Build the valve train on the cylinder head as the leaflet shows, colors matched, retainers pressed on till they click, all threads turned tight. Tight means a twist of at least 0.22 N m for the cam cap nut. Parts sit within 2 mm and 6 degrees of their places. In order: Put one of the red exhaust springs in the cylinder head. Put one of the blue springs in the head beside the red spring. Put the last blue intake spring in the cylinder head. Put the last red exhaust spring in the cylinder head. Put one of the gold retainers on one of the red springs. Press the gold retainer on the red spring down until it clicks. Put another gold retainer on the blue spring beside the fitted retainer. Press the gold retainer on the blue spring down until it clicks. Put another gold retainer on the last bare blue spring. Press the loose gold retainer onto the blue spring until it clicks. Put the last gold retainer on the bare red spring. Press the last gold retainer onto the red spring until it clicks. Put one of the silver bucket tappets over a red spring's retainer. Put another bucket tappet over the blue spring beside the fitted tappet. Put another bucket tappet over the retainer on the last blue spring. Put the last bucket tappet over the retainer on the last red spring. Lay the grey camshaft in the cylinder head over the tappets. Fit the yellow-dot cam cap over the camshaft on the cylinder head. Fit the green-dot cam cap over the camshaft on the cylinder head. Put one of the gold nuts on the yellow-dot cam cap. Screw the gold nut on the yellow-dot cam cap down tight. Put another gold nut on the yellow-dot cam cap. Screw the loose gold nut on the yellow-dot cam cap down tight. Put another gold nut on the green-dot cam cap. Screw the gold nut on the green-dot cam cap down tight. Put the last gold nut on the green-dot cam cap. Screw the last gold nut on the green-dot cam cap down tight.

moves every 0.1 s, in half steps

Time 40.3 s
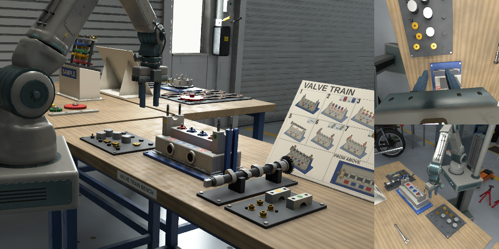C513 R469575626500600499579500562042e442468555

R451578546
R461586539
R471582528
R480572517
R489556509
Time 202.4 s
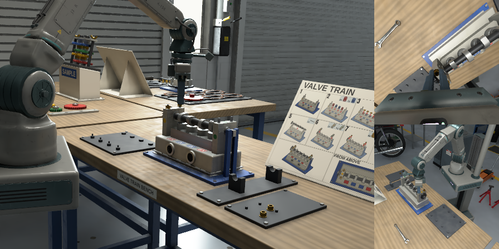C513 R497568619501600499508499400012e435472567

R498504501500618500500
R498504501501618502500
R497504502501618502500
R497504502498620501500
R497504502500616500500e472516530
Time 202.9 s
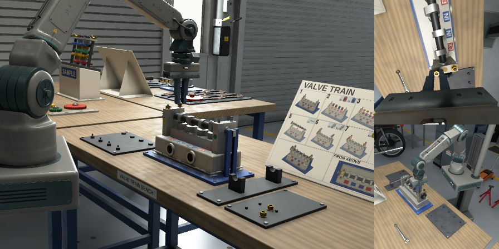C513 R496568618500600498409499459012e429474573

R497504502500600500500
R498504504500580500500
R498504504500552500500
R498504504500530500511
hold
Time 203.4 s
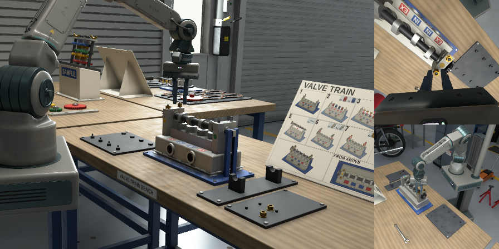C513 R496568619500600499401500512023e425477577

hold
hold
R503498498
R502500499
R500500500500502500500
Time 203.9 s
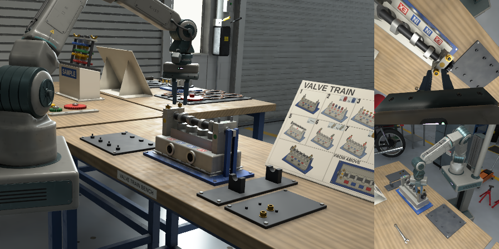C513 R496569619500600499401500512023e425477578

hold
hold
R502502499503450501500
R502504499503400501500
R502502499502384499500
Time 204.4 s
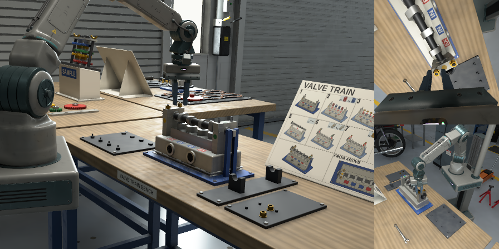C513 R496569619500600500406500465023e428475575

R500500500502384499500
R500498500500384500500
R500498500499382498500
R498500501501382497500
R498500501502384499500
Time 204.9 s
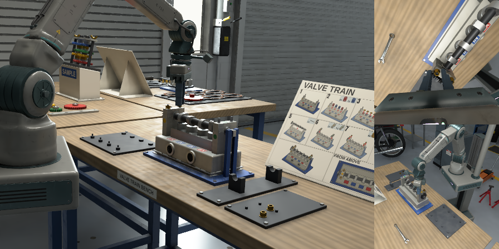C513 R496569619501600500478500402023e434472568

R500498500500384500500
R502500499500382500500e518496484
R500500500500382500500
R499500498499384498500
R501500497501384497500
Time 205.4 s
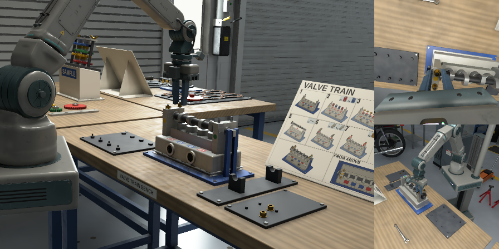C513 R496569619501600500584499446023e439471563

R500500500502384499500
R500500500500384500500
R500500500500382500500
R499500498500382500500
R499500498499384498500
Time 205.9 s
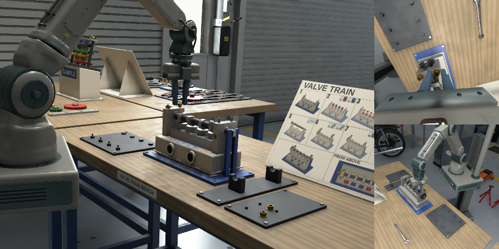C513 R496569619500600500586500552023e446471557

R502500499501384497500
R502500499500384500500
R501500497500384500500
R500500500500386500500e519504485
R500500500500400500500
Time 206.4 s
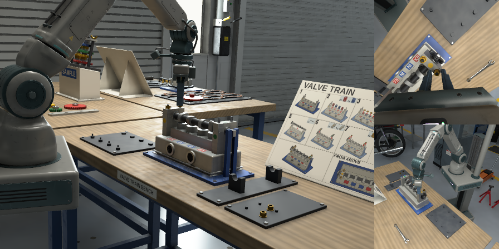C513 R496569619500600500495500600023e452472552

R498500501500420500500
R500500500502448499500
R500500500502472499477
hold
hold
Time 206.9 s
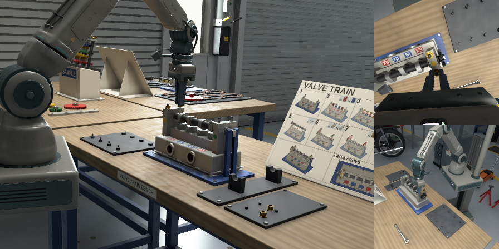C513 R496569619500600500461500592012e455473550

R498500501498500501500
hold
hold
R498500501500550500500
R498500501500598500500
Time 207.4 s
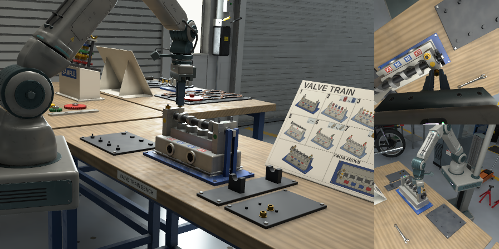C513 R496569619500600500475500597012e454473551

R498500501500616500500
R498500501501618502500
R498500501501618502500
R498500501500616500500
R498500501498616501500
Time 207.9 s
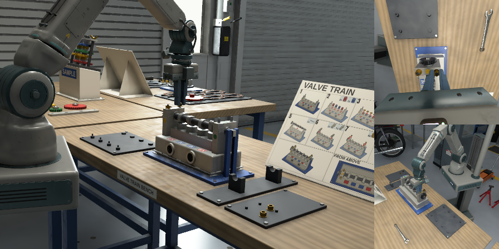C513 R496569619501600500582499557012e448471556

R498500501499618503500e473500525
R498500501501618502500
R498500501501616502500
R498500501501616502500
R498500501501618502500
